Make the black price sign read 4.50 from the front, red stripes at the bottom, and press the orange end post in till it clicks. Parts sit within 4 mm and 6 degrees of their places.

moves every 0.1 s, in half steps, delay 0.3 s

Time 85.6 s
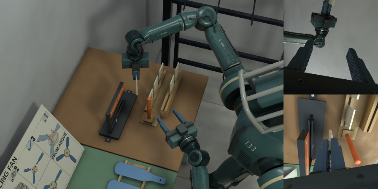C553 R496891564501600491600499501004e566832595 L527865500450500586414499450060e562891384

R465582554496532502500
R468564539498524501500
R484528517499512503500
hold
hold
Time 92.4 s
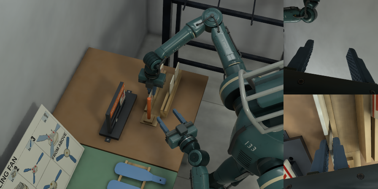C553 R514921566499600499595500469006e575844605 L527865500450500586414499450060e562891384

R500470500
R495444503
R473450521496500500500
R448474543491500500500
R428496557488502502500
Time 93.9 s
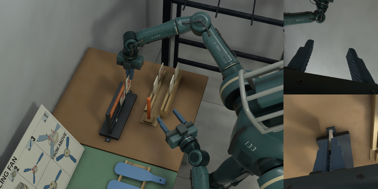C553 R489915584496599486595499469004e563843599 L527865500450500586414499450060e562891384

R491502478
R488502468
R488500463
R488502468
R493506477
R493504481508498498500
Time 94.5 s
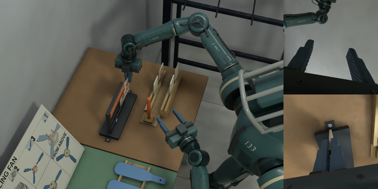C553 R487916579497599486595499469004e561842597 L527865500450500586414499450060e562891384

R493498477520498494500
R488496468521500493500
R486498460515502494500
R487500466
R493502481502500499500
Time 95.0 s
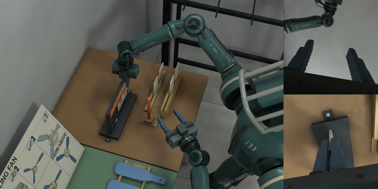C553 R484915572499600495595500469004e556838591 L527865500450500586414499450060e562891384

hold
hold
hold
R499502503500500500512
hold
hold
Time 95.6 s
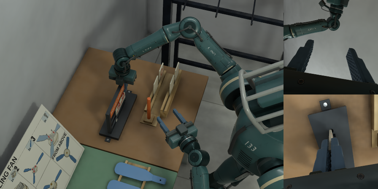C553 R483915566501600499595499469004e551835584 L527865500450500586414499450060e562891384

hold
R504486512500500500518
R511462530e522498520
R526454545
R545468553
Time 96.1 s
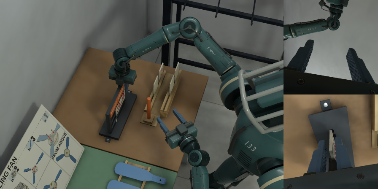C553 R483915566501600499595499469021e551835585 L527865500450500586414499450060e562891384

R563484557
R574494561500502500500
R574500556e579536561
R565502547e569554554
R558502542
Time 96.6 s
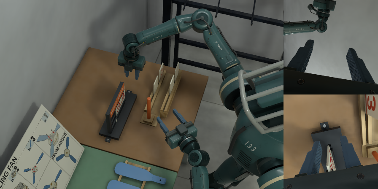C553 R494906580500600499595500469034e563835595 L527865500450500586414499450060e562891384

R555502541e556524525
R556498543502500499500e558480508
R561496547e563462499
R569494554
R573492559
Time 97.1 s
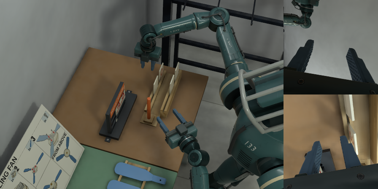C553 R510906593499600499595501469034e583846608 L527865500450500586414499450060e562891384

R553494542500502500500
R522498516
hold
hold
R498532501502498499500
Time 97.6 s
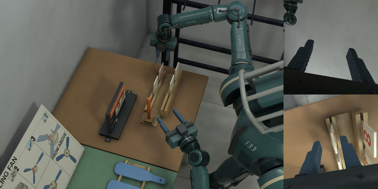C553 R526905605498600499595501468034e600836607 L527865500450500586414499450060e562891384

R498564501502498499486
R498576501502500499500
R499564503
R500540500
hold
